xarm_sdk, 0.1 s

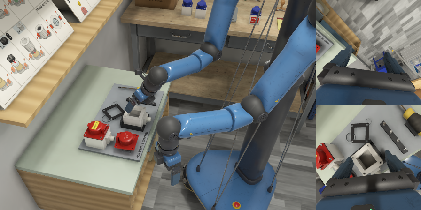R 520 -199 107, 29 -38 -88, -92 -35 -15, 94. L 568 173 123, 0 0 -100, 0 100 0, 94. Base. Camera 868 694 1025, -33 -64 -69, -89 46 -1
right.set_servo_cartesian([520.2, -199.1, 107.3, -170.2, -26.7, -73.5])
right.set_gripper_position(850)
left.set_servo_cartesian([567.7, 172.7, 123.2, 179.9, 0.1, 180.0])
left.set_gripper_position(850)
base.move(0.0, 0.0, 0.0)

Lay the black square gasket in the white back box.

right.set_servo_cartesian([542.7, -225.4, 105.6, -171.8, -18.9, -75.4])
left.set_servo_cartesian([567.8, 172.5, 123.2, 179.8, 0.0, 180.0])
base.move(-0.1, 0.1, 0.0)
